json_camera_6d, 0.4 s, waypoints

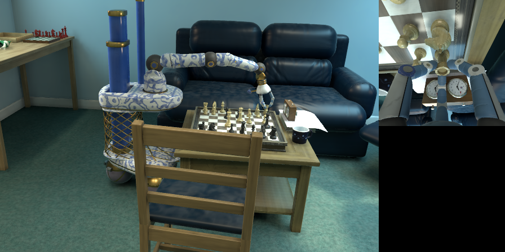R 503 -133 2368, 24 92 32, 63 -39 67, 23, tips 0 -19 147, 18 10 146, -17 10 146. Base. Camera 839, 3 -93 -36
{"arm": {"position": [0.503, -0.133, 2.368], "rotation": [-0.740, -0.037, 0.672, 0.628, -0.395, 0.671], "gripper": 0.023, "thumb": [0.000, -0.019, 0.147], "index": [0.018, 0.010, 0.146], "middle": [-0.017, 0.010, 0.146]}, "base": [0.000, 0.000, 0.000]}

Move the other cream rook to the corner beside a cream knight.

{"arm": {"position": [0.503, -0.127, 2.370], "rotation": [-0.740, -0.039, 0.671, 0.628, -0.394, 0.671], "gripper": 0.028, "thumb": [0.000, -0.021, 0.147], "index": [0.021, 0.011, 0.147], "middle": [-0.019, 0.011, 0.147]}, "base": [0.000, 0.000, 0.000]}
